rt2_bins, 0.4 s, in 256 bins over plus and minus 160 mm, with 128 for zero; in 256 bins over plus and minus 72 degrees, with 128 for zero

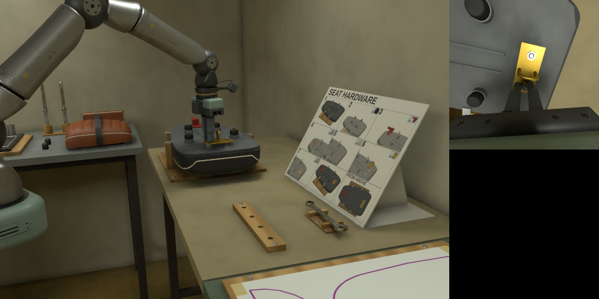R 630 -127 130, 0 0 -100, -26 -97 1, 12. Base. Camera -273 -1050 418, 70 67 -25, 68 -73 -4

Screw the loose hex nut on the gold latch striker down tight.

0 128 128 128 128 128 87 255 128 128 128
